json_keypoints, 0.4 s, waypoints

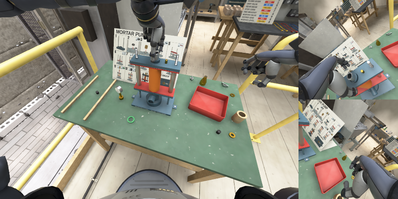R 449 -368 990, 0 10 -100, 100 7 0, 25, tips 17 19 107, 16 75 108, 6 44 74, -10 40 66, -22 39 60. L 527 -25 1055, 0 1 -100, -95 30 0, 69, tips 16 -4 125, 24 -89 126, 7 -89 125, -10 -41 59, -22 -41 53. Base. Camera 127 0 1262, 64 0 -77, 0 -100 0
{"right": {"points": [449.7, -379.8, 1109.4, 426.6, -369.7, 989.9, 471.6, -366.4, 990.0], "thumb": [16.5, 19.2, 107.0], "index": [16.4, 74.9, 107.7], "middle": [5.9, 43.8, 74.0], "ring": [-10.2, 40.1, 65.7], "little": [-21.6, 39.0, 59.9]}, "left": {"points": [526.3, -26.2, 1174.8, 484.1, -11.6, 1054.9, 569.2, -38.6, 1054.8], "thumb": [15.6, -4.5, 124.6], "index": [23.9, -88.8, 125.5], "middle": [6.9, -88.7, 125.4], "ring": [-9.8, -41.2, 58.8], "little": [-21.9, -40.6, 53.4]}, "base": [0.0, 0.0, 0.000]}

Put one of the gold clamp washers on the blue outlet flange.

{"right": {"points": [496.7, -445.6, 1030.7, 485.3, -420.0, 912.2, 523.6, -433.3, 912.6], "thumb": [16.4, 20.3, 105.5], "index": [16.5, 71.1, 107.5], "middle": [6.9, 43.7, 74.0], "ring": [-10.2, 40.1, 66.7], "little": [-20.5, 39.0, 59.7]}, "left": {"points": [531.5, 26.6, 1206.5, 492.2, 48.4, 1086.4, 572.4, 7.2, 1086.5], "thumb": [14.6, -4.8, 124.5], "index": [23.9, -90.2, 125.4], "middle": [6.8, -90.3, 125.4], "ring": [-9.7, -40.2, 64.6], "little": [-21.5, -39.7, 58.9]}, "base": [0.2, 0.0, 0.000]}
